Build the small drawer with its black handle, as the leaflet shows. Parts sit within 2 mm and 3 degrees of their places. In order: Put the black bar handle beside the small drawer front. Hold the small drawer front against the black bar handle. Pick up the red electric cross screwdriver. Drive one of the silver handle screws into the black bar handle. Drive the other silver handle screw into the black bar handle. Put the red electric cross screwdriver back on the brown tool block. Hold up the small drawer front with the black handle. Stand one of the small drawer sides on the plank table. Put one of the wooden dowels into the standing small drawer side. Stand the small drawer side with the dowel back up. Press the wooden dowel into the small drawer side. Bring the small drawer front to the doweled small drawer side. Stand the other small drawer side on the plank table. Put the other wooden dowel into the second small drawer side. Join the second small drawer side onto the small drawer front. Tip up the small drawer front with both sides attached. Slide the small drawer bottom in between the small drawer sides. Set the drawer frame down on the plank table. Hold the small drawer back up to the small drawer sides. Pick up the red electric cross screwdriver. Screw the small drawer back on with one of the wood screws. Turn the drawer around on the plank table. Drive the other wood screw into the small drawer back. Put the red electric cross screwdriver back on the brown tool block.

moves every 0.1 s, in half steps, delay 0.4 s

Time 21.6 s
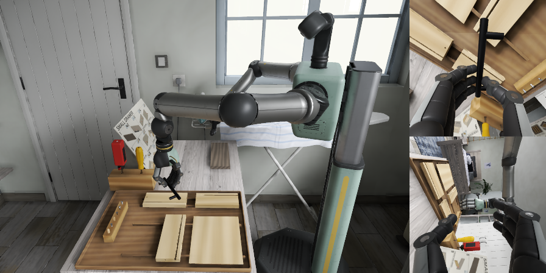C525 R505619546482500402500400500063t500454645i523534646m500534646r477534646e574581658 L464644475500600506417504444006t500515645i523490646m500491647r477491646e521558429

Rt500503500 L535454574500464496500e488460542
Rt500501500 L535454574498464497500e490458546
Rt500502500 L534456575499464498500e492458549
Rt500503499i500499500m500499500r500499500 L534456575501464497500e493462551
Rt500509498i500496499m500496499r500496499 L534456575500466496500e495458554
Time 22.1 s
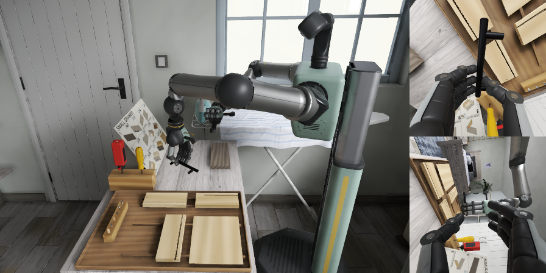C525 R505619546482500402500400500040t500468645i523526646m500526646r477526646e574581658 L473632496502600506441506420006t500515645i523490646m500491647r477491646e519547438

Rt500502500i500501500m500501500r500501500 L534456573500466496500e496460556
R503498501t500503500i500499500m500499500r500499500 L529464560501472497500e496476544
R502498499t500499501i500502501m500502501r500502501 L520474541499480498500e495488531
R503498489 L511486522500490500500e495494519
R501500478i500501500m500501500r500501500
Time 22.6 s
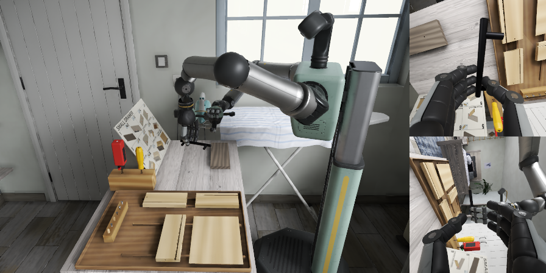C525 R505619546482500402500400500036t500471644i523525646m500525646r477525646e574581658 L481622515502600506468507406006t500515645i523490646m500491647r477491646e518537449

R502500473500498500500 L502498499502500499500t500486494m500511495
R502500476
R503500486
hold
hold
